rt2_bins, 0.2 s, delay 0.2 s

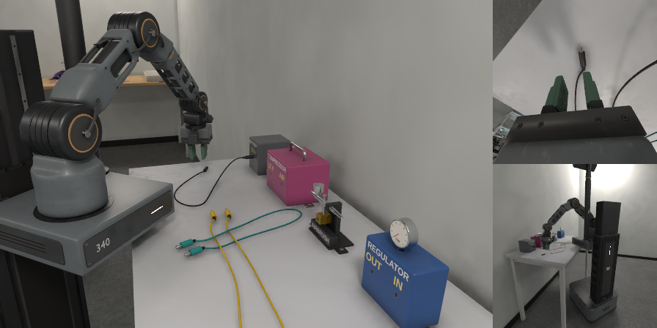R 37 546 68, -3 14 -99, 96 26 0, 29. Base. Camera 710 -530 469, -39 86 -33, 91 42 0

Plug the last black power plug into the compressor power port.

0 130 129 127 128 128 128 178 128 128 128
